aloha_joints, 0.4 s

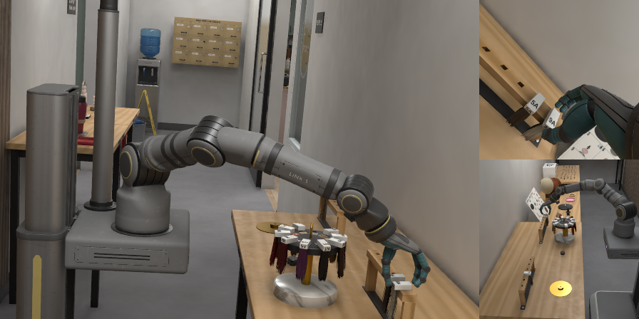R joints 59 63 46 59 -21 34 -32, 611 -300 124, 9 0 -100, 100 0 9, 43, tips 12 11 105, 17 67 106, 3 67 105. Torso joints 569. Base. Camera 146 -1509 594, 9 98 -19, 99 -8 8
[1.024, 1.097, 0.807, 1.031, -0.364, 0.596, -0.554, 0.54, 0.012, 0.011, 0.105, 0.017, 0.067, 0.106, 0.003, 0.067, 0.105, 0.569, 0.000, 0.000, 0.000]

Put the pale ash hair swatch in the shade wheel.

[1.025, 1.106, 0.805, 1.033, -0.365, 0.586, -0.558, 0.23, 0.013, 0.018, 0.105, 0.017, 0.058, 0.106, 0.003, 0.059, 0.105, 0.569, 0.000, 0.000, 0.000]
